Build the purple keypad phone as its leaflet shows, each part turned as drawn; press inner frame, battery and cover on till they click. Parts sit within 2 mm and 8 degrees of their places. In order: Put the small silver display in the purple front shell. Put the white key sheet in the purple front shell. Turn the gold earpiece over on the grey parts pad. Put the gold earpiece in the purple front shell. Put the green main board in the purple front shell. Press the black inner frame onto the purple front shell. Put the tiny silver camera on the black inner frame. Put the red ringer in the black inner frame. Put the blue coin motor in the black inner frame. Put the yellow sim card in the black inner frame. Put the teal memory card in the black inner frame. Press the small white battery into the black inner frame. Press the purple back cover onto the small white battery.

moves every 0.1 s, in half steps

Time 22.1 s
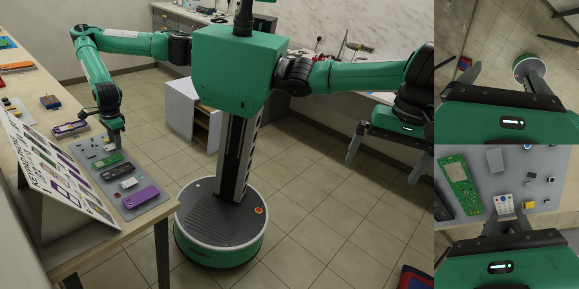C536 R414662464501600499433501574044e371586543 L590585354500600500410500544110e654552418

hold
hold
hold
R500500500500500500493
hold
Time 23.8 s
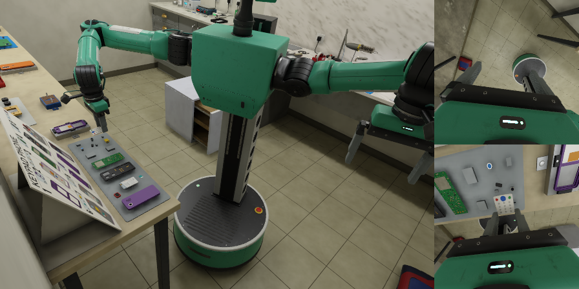C536 R398651475507600503433502574037e374585562 L590585354500600500410500544110e654552418

R420500562505500494500
R420498562505500494500
R422498559505500494500
R428500555505500494500
R439510547504500495500
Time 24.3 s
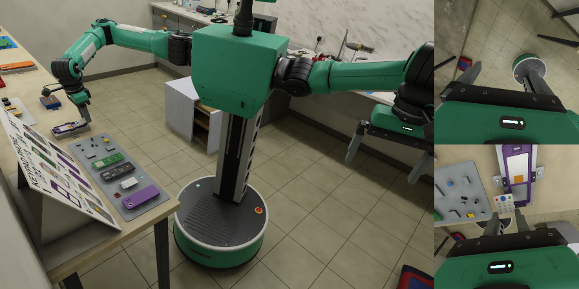C536 R378651491513599507433504574037e380586577 L590585354500600500410500544110e654552418

R454516538504500495500
R472518524
R486514512501500498500
hold
hold
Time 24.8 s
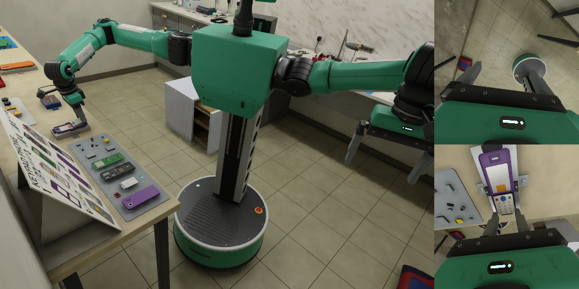C536 R373655495516598508433504574037e381586580 L590585354500600500410500544110e654552418

R502498501
hold
R502500501
R503502500501500496500
R504504501502502491500
R503504502
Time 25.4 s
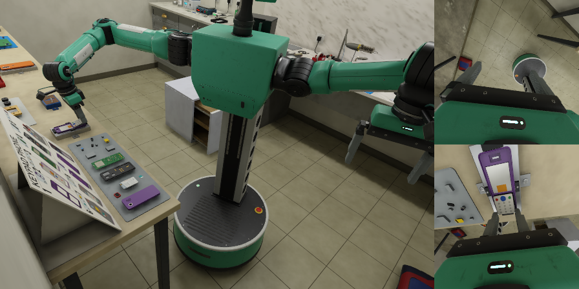C536 R373655495519598509434506575037e381586579 L590585354500600500410500544110e654552418

R500504503500500497500
R500504503
hold
R499500502
R497500500
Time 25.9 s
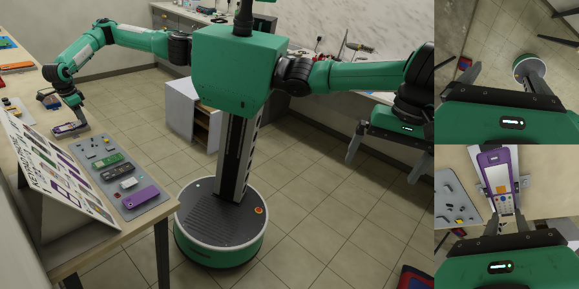C536 R372656495520598509434507575037e381586579 L590585354500600500410500544110e654552418

R497498500
R499498502
hold
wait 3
R500498503500500500510
R500498503500500500503
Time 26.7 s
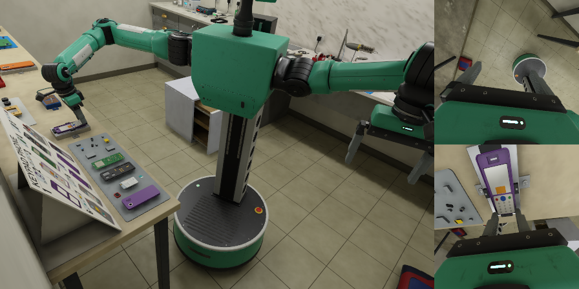C536 R372656495520598509434507575048e381586579 L590585354500600500410500544110e654552418

hold
R502496501
R502492501500500500506
R502486501
R502482501
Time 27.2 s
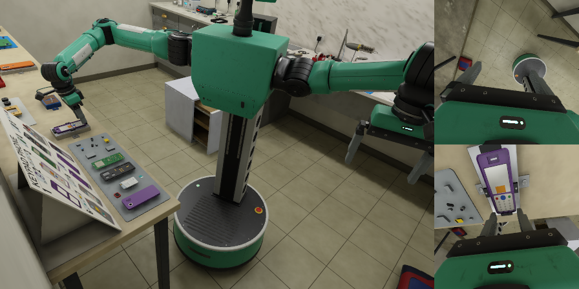C536 R372655495520598509434507575046e381586579 L590585354500600500410500544110e654552418

R502486501
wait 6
R502498501
hold
hold
R502486501
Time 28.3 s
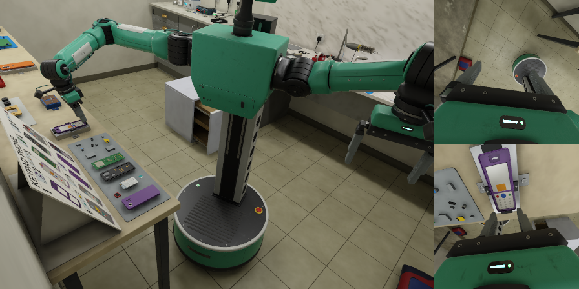C536 R372653495520598509434507575046e381586579 L590585354500600500410500544110e654552418

R503478500499504502468
R506482495500520503500
R512492487499538504500
R518498476498554506500
R520498470500562507500
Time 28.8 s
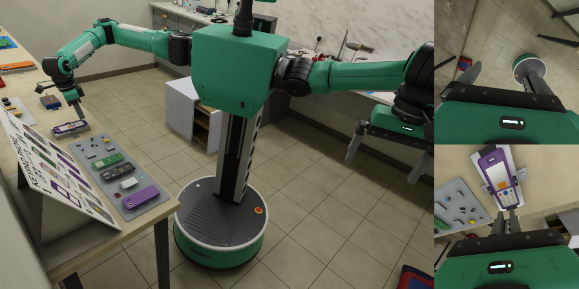C536 R374650492519598503454506589014e381586580 L590585354500600500410500544110e654552418

R524498465500566507500
R528498463500568507500
R528498463500568507500
R526498462502568507500
R526498462502568507500
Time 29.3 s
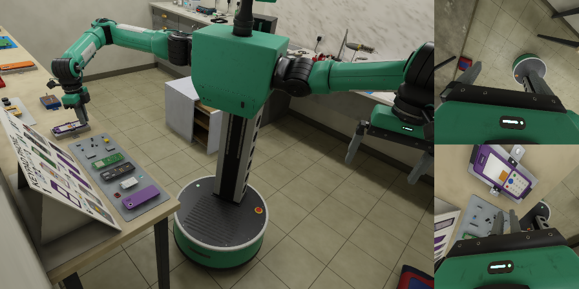C536 R380650483512599495507504600014e380586576 L590585354500600500410500544110e654552418

R526498462504568505500
R526498462505568506500e483496457
R528500463505566506500e482490451 Le498498499
R528500463506568505500
R524504465506568505500
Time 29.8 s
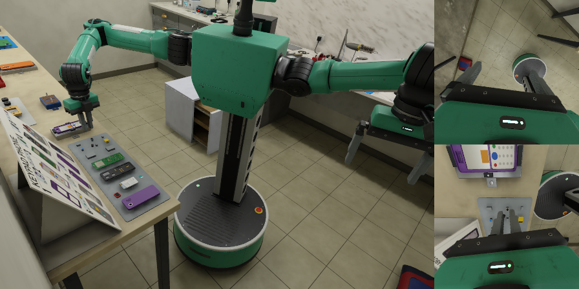C536 R388650472503600495567501574014e375584565 L590586354500600500410500544110e654552418

R521526473506564502500
R516546479504558501500
R508540489504542501500
R505524494502524501500
R503508500500510500500
